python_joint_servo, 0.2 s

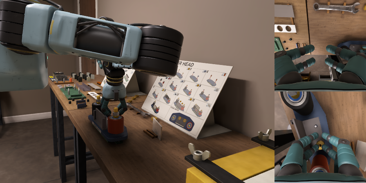R joints 80 36 -96 125 -107 69 -76, 350 -13 73, 6 27 -96, 97 -23 0, 7, tips 19 -11 131, 19 11 131, -19 11 130, -19 -11 130. L joints 106 66 -96 116 -81 94 -39, 422 262 205, 0 -1 -100, 2 -100 1, 24, tips 19 20 109, 19 -20 109, -19 -19 109, -19 20 109. Torso joints 735. Base. Camera 62 -745 334, 46 86 -21, 88 -47 3
right.servo_j([1.397, 0.633, -1.677, 2.174, -1.871, 1.205, -1.333])
right.gripper.move(0.007)
right.move_thumb(0.019, -0.011, 0.131)
right.move_index(0.019, 0.011, 0.131)
right.move_middle(-0.019, 0.011, 0.130)
right.move_ring(-0.019, -0.011, 0.130)
left.servo_j([1.843, 1.150, -1.678, 2.018, -1.407, 1.645, -0.687])
left.gripper.move(0.024)
left.move_thumb(0.019, 0.020, 0.109)
left.move_index(0.019, -0.020, 0.109)
left.move_middle(-0.019, -0.019, 0.109)
left.move_ring(-0.019, 0.020, 0.109)
torso.move(0.735)
base.move(0.000, 0.000, 0.000)

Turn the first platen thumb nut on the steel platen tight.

right.servo_j([1.354, 0.553, -1.660, 2.179, -2.041, 1.382, -0.558])
right.move_thumb(0.019, -0.012, 0.131)
right.move_index(0.019, 0.012, 0.131)
right.move_middle(-0.019, 0.012, 0.132)
right.move_ring(-0.019, -0.011, 0.131)
left.servo_j([1.844, 1.148, -1.677, 2.015, -1.405, 1.646, -0.687])
left.move_ring(-0.019, 0.019, 0.109)
